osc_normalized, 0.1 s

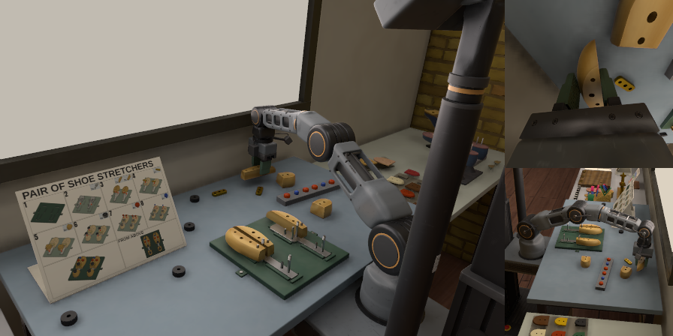R 673 -84 49, 0 0 -100, -100 1 0, 35. Base. Camera -316 730 600, 72 -57 -40, -60 -80 5

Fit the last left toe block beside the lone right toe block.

[-0.092, 0.060, 0.102, 0.000, 0.000, 0.119, 0.49, 0.000, 0.000, 0.000]
